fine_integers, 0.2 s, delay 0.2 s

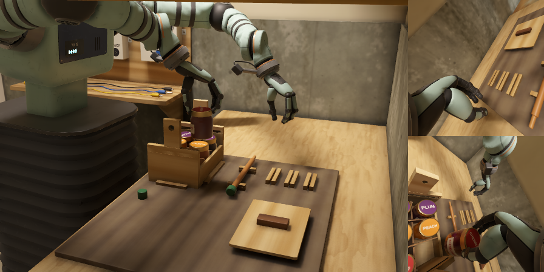R 435 -15 996, 12 -17 -98, 83 55 0, 40, tips 13 14 104, 20 67 105, 4 67 105. L 575 171 942, 0 0 -100, -97 26 0, 18, tips 12 -23 105, 20 -54 106, 6 -54 105. Base. Camera 858 -893 1272, -40 85 -33, 90 43 0
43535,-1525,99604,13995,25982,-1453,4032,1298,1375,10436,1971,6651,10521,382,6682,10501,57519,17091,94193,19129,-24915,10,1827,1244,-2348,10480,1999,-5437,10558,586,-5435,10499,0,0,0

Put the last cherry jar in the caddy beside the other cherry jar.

40693,-1585,96210,14004,26016,-1421,2533,1599,5575,8636,1757,4336,9924,425,4442,9703,57502,16969,94230,19134,-24921,6,1822,1246,-2392,10411,1992,-5428,10475,588,-5426,10501,2,4,2
